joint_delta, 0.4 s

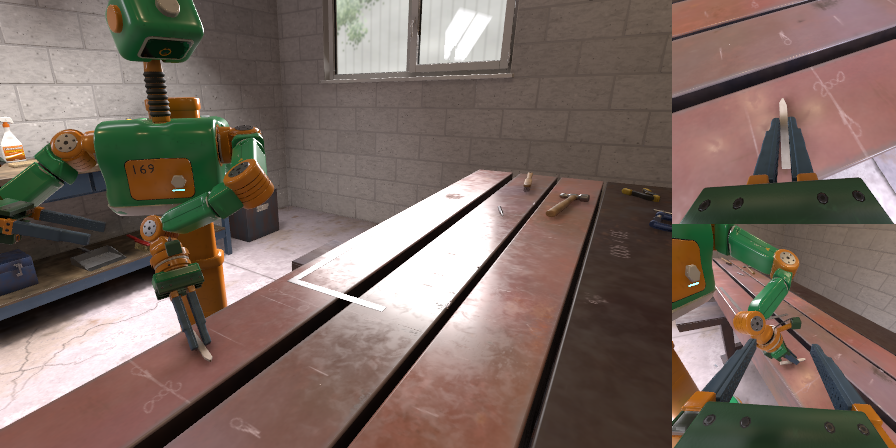R joints 33 43 -12 102 -61 88 -61, 337 -71 1065, -7 94 -32, 99 11 10, 80. L joints 81 9 -118 109 -139 99 140, 391 91 867, 61 33 -72, 48 -88 0, 11. Torso joints 810. Camera 1017 242 1283, -94 15 -32, 16 99 -2

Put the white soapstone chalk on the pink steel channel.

R500500500500500500499500 L497502496495494494499496
